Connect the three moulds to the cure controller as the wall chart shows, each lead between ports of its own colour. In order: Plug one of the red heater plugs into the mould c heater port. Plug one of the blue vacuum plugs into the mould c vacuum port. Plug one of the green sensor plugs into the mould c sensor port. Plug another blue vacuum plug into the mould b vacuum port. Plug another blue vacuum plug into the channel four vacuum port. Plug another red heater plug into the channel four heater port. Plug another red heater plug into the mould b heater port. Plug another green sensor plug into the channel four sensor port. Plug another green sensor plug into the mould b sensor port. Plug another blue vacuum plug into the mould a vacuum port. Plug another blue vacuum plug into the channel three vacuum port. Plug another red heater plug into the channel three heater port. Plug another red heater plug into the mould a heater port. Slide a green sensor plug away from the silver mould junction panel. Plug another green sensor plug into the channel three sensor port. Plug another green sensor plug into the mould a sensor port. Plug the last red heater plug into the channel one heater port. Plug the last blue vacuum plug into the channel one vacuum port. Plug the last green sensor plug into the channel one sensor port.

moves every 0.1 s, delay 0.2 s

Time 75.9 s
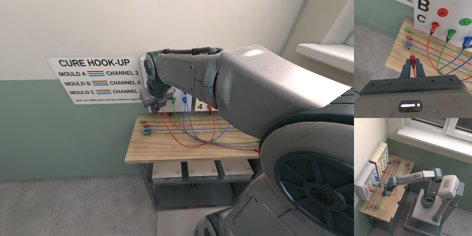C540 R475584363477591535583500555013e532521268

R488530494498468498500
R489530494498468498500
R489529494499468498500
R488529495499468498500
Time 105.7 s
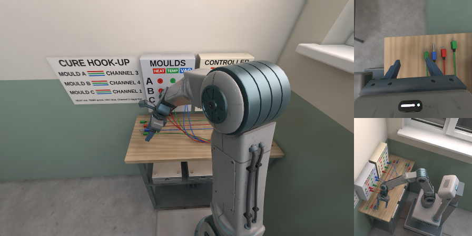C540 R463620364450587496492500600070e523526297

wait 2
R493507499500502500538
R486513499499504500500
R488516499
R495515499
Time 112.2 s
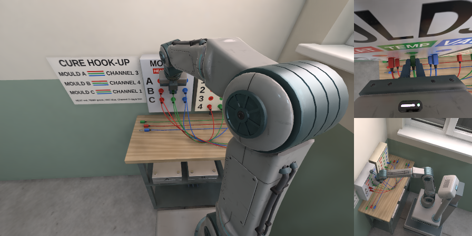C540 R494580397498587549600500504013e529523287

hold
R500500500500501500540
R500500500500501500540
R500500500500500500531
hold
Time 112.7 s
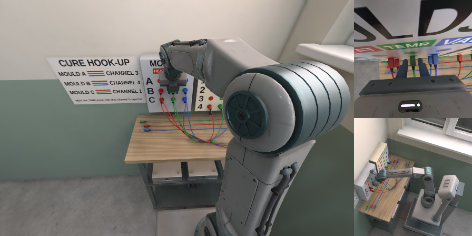C540 R494580397498587549600500504043e529523287

hold
hold
R500493495499499500500
R500480486499498500500
R497476476497492500500
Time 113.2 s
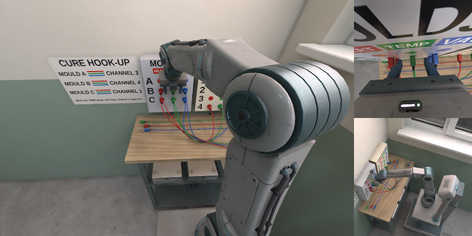C540 R494579396498587549600500504058e529523286

R493486468495482499500
R489499467492474498500
R488506466491471497500
R488508467491470497500
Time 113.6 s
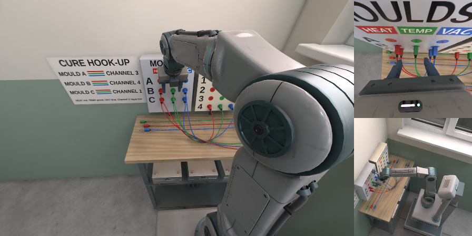C540 R492573387491589544598500521058e530522280

R488510467491470496500
R487510468492470495500
R485512469492470494500
R480518471494470495500
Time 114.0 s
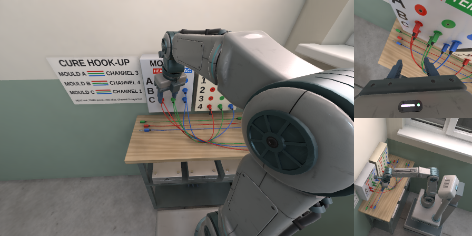C540 R487577372481595525578499563058e531521276

R473526475496470496500
R465535479498470497500
R459543483499470498500
R457548488498471496500
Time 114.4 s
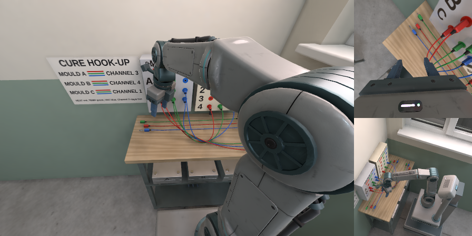C540 R476587361480597511545500589058e530522278

R458551493497473491500
R465551499497478483500
R473547505498483477500
R481538518500488476500
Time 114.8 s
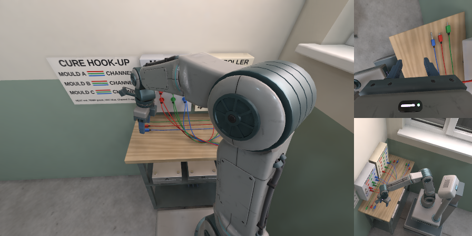C540 R460607358491600501509500600058e521526294

R486529536501492481500
R492519544501495488500
R496511542
R498503529500500499500
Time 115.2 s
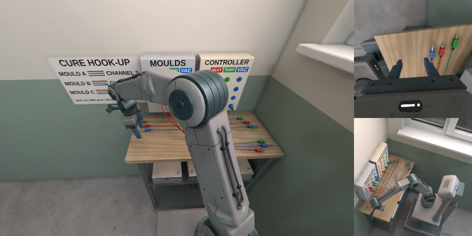C540 R454619368516599501496500600058e509534309

R500500515
hold
hold
hold
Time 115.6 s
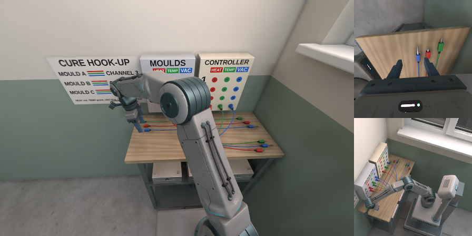C540 R453621378519598500496500600058e503541319

hold
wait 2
R505512500500500500497
R509523500500499500497
R510526500
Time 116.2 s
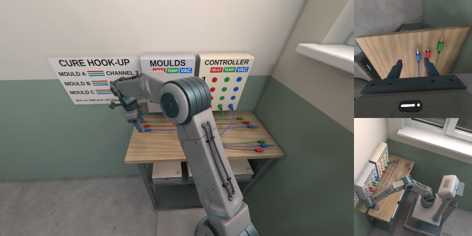C540 R453621378519598501496500600058e504541319

R507519500
R505513500
R504510500
hold
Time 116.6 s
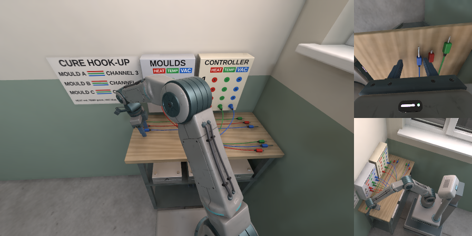C540 R456630378519598501495500600055e504542320

hold
R500500500
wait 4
R500500500500500500460
R500500500500500500460
R500500500500500500460
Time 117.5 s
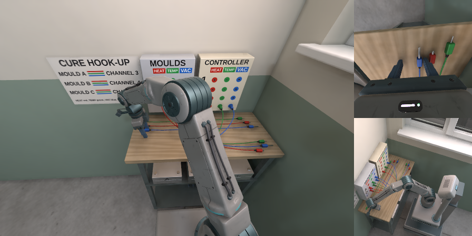C540 R457632378519598501495500600055e504542320

R500500500500500500478
hold
hold
R501497495
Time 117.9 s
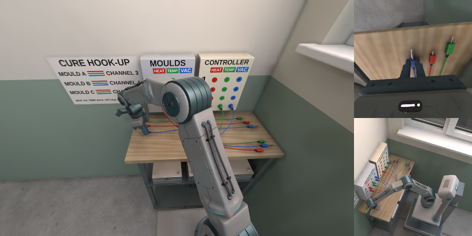C540 R457632378519598501495500600013e504542320

R503492487
R505490477
R506493469
R507498465
